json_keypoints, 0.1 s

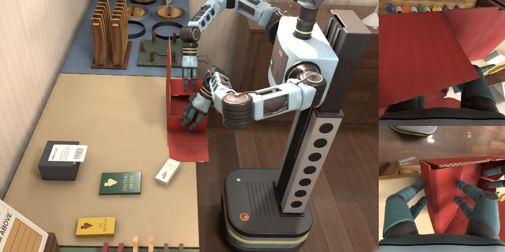R 444 -91 882, -2 48 -87, -4 87 49, 54, tips 19 -38 130, 19 33 129, -19 34 130, -19 -37 130. L 455 121 855, 48 28 -83, -9 96 27, 0, tips 18 9 129, 19 -6 127, -19 -1 124, -19 12 129. Base. Camera 518 1216 1803, -5 -75 -66, -100 2 5
{"right": {"points": [447.1, -149.0, 987.1, 445.9, -123.3, 864.1, 442.9, -58.3, 900.2], "thumb": [18.6, -37.6, 130.0], "index": [18.6, 33.0, 129.2], "middle": [-18.6, 33.9, 130.1], "ring": [-18.6, -37.1, 130.3]}, "left": {"points": [397.8, 88.0, 955.1, 454.5, 130.9, 858.0, 456.2, 111.8, 852.5], "thumb": [18.3, 8.8, 128.9], "index": [18.6, -5.6, 127.2], "middle": [-18.6, -1.1, 124.1], "ring": [-18.6, 11.7, 129.4]}, "base": [0.0, 0.0, 0.000]}

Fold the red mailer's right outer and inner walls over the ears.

{"right": {"points": [448.4, -148.0, 986.2, 447.2, -121.3, 863.8, 444.1, -58.1, 899.0], "thumb": [18.6, -36.3, 129.8], "index": [18.6, 32.7, 129.0], "middle": [-18.6, 32.8, 130.2], "ring": [-18.6, -32.8, 130.0]}, "left": {"points": [398.7, 88.7, 952.7, 454.9, 131.5, 855.2, 456.5, 112.3, 849.8], "thumb": [18.0, 0.8, 125.4], "index": [18.6, 4.1, 122.5], "middle": [-18.6, 8.7, 118.4], "ring": [-18.6, -5.7, 121.3]}, "base": [0.1, 0.0, 0.000]}
